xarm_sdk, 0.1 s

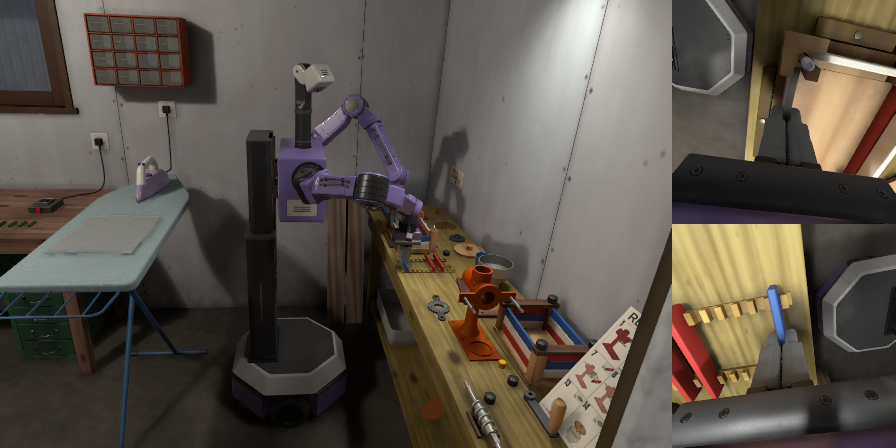R 421 -235 27, 0 0 -100, -100 0 0, 6. L 436 42 67, 0 0 -100, 100 0 0, 6. Base. Camera 10 -1675 760, 10 92 -38, 100 -9 4
right.set_servo_cartesian([420.9, -235.0, 27.1, 179.8, -0.1, -89.8])
right.set_gripper_position(57)
left.set_servo_cartesian([436.1, 42.0, 66.8, 180.0, 0.0, 90.2])
left.set_gripper_position(57)
base.move(0.0, 0.0, 0.0)

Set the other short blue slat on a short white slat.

right.set_servo_cartesian([420.7, -234.9, 27.2, 179.9, -0.1, -89.8])
right.set_gripper_position(3)
left.set_servo_cartesian([436.2, 41.9, 63.0, 179.9, 0.1, 90.4])
left.set_gripper_position(0)
